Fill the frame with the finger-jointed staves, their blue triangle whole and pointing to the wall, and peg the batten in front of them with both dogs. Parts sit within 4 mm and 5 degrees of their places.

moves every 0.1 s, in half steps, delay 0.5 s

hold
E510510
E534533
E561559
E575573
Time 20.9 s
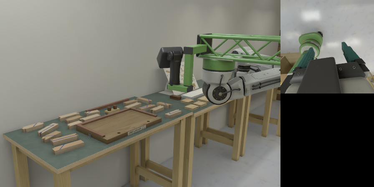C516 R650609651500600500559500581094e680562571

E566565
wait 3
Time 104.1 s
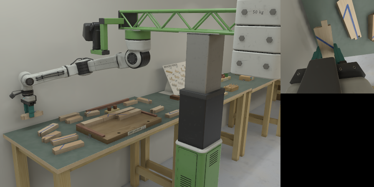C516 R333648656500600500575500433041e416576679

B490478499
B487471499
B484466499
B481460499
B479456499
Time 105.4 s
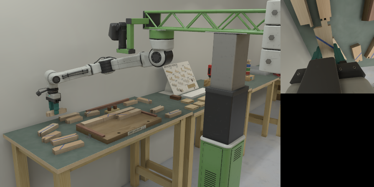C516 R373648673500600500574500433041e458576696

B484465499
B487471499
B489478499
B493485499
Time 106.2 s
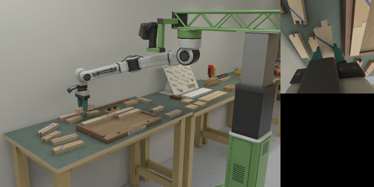C516 R411648690500600500574500432041e495576711

hold
R515498495500494500500
R530498487500486500500
R538500485500462500500
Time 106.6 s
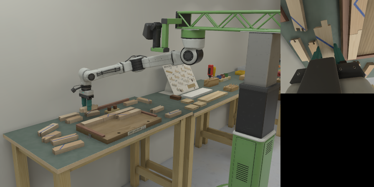C516 R414649691500600500574500432041e497576712

R540498486500440500500e520498537
R540498486500428500500e518494533
R537498487500424500500e516496528
R533500487498424499500e512492523
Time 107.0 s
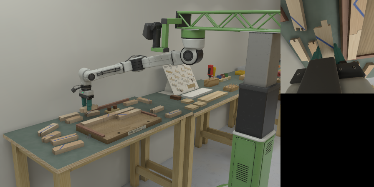C516 R416648690500600500576500435041e499577715

R532500488499424497500
R529498489500424500500
R530498487500424500500
R529498489500424500500e509488517
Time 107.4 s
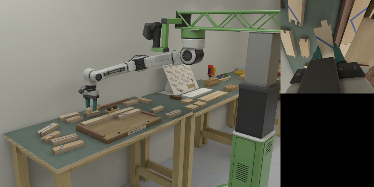C516 R424648687499600500596501474041e503577722

R527498490500422500500e509482517
R528498491500422500500e508488514
R529498489500424500500e508490514
R528498488500424500500e506492510
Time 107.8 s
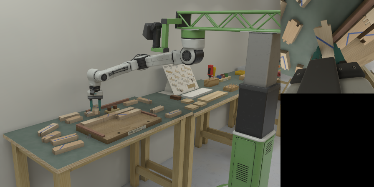C516 R431649684500600500595500530041e506576727

R528500488500424500500e507490511
R529500489500424500500e506488510
R531500490500424500500e506492510
R530500487500422500500e507490511
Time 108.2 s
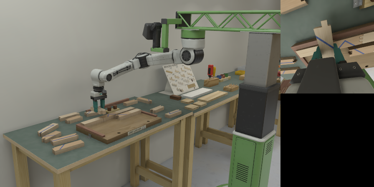C516 R437648682500600500564500577041e507573730

R532500488500422500500e507488511
R535502488500424500500e507488511
R535504488500426500500e505492507
R536510486500430500500e507494508
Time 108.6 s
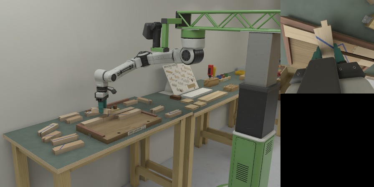C516 R443649680500600500512500599041e509571732

R535516488500438500500e504500505
R523520492500462500500e502506501
R509520496500484500500
R503512499
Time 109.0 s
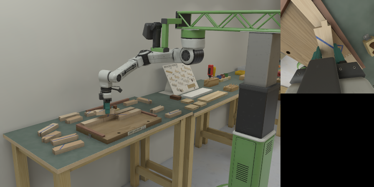C516 R450649677500600500456500590041e511569735

R500504500
R500500500
hold
hold
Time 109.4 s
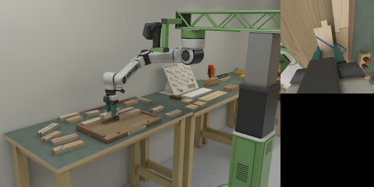C516 R456653675500600500427500568041e511569735

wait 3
R502500501
R504500505
R507502508
R508502507
R505504503
R503506502
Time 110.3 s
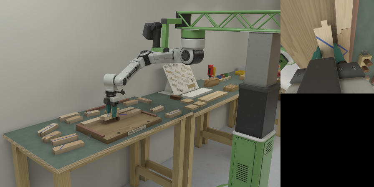C516 R456654675500600500426500568041e512570735

R502508501
R500508500
R502508501
R503506502
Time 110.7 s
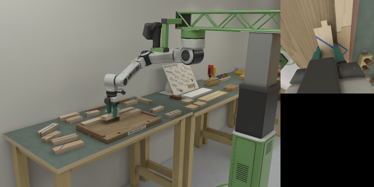C516 R457655676500600500426500568041e513570737

R503504502
R503502499
R501506498
R500510500
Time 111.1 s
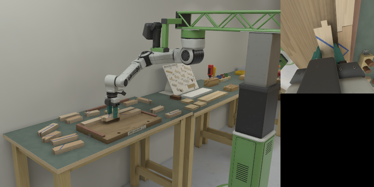C516 R458657676500600500426500568041e513572737

R500510500
R500510500
R500510500
R500510500500500500510
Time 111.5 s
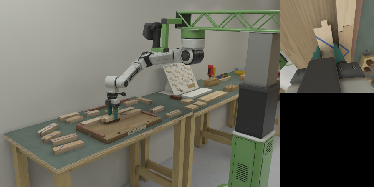C516 R458658676500600500426500568041e513572737

R500508500500500500506
hold
hold
hold
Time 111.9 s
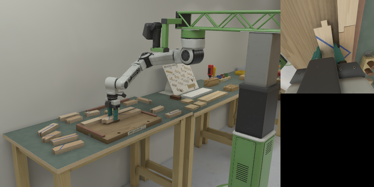C516 R458661677500600500426500568041e513574736

hold
hold
hold
R503478499e498480503
